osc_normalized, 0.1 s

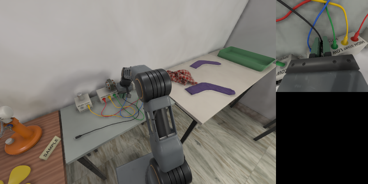R 570 52 48, 6 29 -96, -18 94 28, 10. Base. Camera 18 137 589, 68 -26 -68, -36 -93 0

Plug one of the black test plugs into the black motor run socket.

[0.025, 0.005, 0.001, -0.003, -0.006, 0.000, 1.00, 0.000, 0.000, 0.000]
